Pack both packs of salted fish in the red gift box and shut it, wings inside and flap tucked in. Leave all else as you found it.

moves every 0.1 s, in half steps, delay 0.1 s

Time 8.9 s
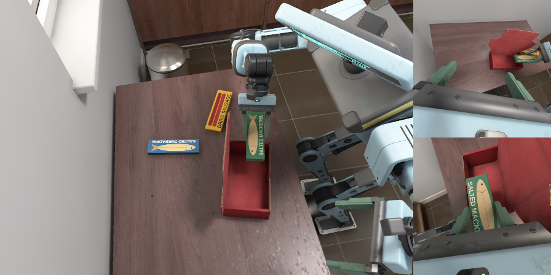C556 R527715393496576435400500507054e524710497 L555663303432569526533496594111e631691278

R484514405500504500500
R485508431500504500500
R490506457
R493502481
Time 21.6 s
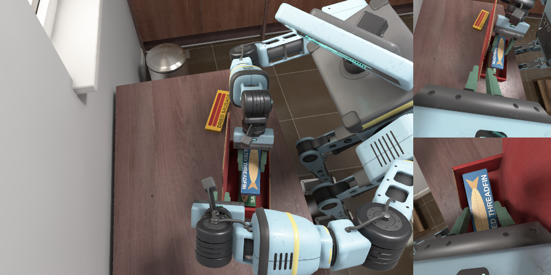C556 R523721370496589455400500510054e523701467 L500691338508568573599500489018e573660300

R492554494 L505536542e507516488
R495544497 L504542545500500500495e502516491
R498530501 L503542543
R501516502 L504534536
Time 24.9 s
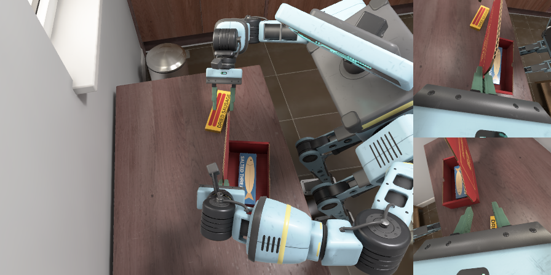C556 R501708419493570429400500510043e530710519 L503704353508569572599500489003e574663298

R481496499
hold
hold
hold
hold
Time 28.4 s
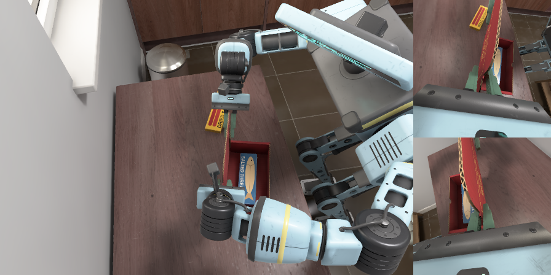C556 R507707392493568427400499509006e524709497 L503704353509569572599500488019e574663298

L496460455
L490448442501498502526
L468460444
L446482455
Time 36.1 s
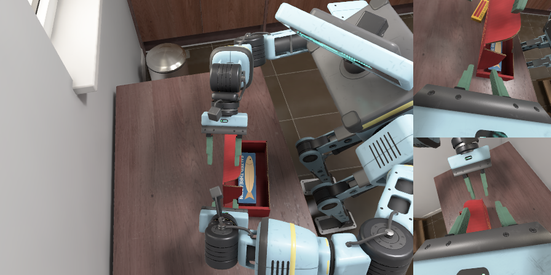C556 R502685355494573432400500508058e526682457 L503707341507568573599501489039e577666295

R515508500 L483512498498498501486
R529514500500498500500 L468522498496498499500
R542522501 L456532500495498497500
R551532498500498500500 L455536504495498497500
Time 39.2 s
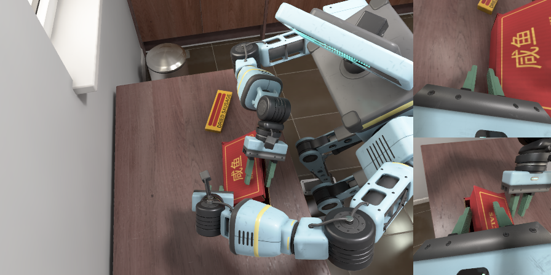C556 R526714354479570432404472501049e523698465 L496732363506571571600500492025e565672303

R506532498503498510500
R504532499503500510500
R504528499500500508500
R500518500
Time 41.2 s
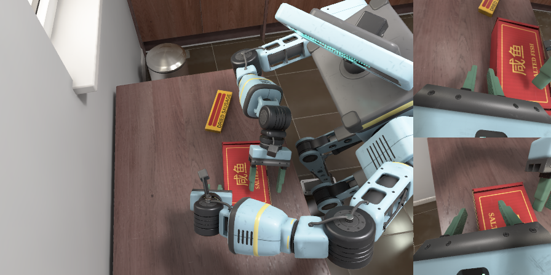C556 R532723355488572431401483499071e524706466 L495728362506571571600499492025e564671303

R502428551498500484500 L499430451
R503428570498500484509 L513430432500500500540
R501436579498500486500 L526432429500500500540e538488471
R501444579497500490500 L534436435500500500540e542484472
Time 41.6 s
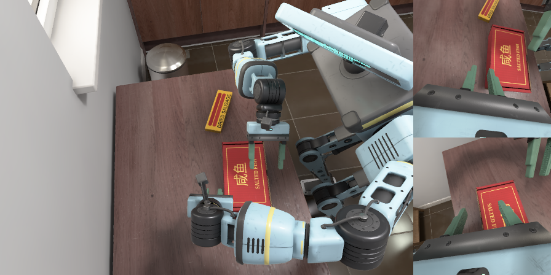C556 R533708368497571430400495500078e522701474 L496713350506571570600500492033e568666302

R502458560498498492500 L530450450500500500540e535488478
R502474537 L521468471e519494486
R498488517501500498500 L510486485e509498494
R498498507 Le502496499
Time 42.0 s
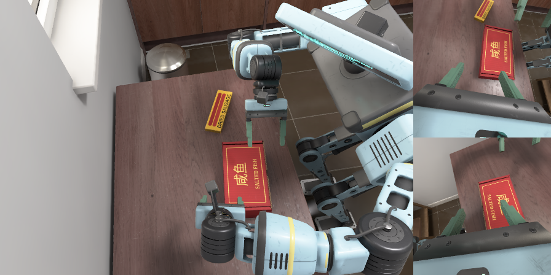C556 R533700379500571429400499499080e521699484 L501703340506571570600500492080e575664297

hold
hold
hold
hold
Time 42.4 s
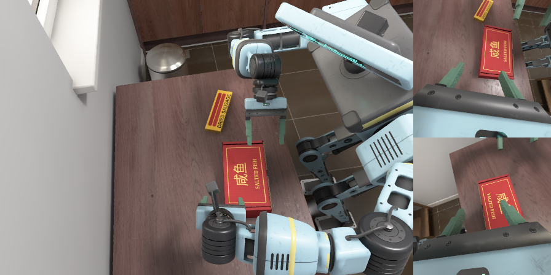C556 R533700379500571430400500499080e521698485 L501703340506571570600500492080e576663297

hold
hold
hold
hold
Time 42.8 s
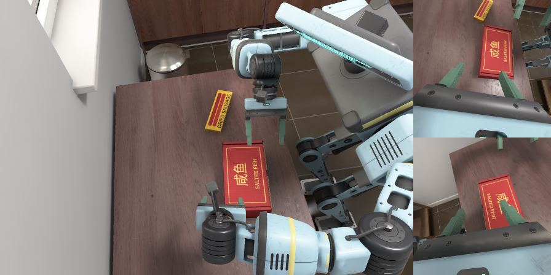C556 R533700379500571430400500499080e521698485 L501703340506571570600500492080e576663297

hold
hold
hold
hold
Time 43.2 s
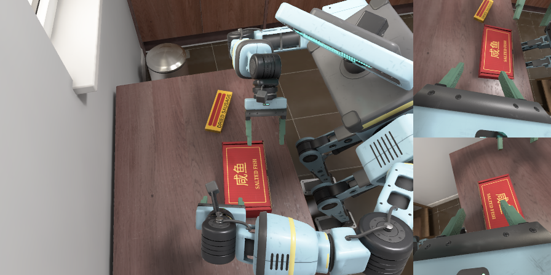C556 R533700379500571430400500499080e521698485 L501703340506571570600500492080e576663297

done
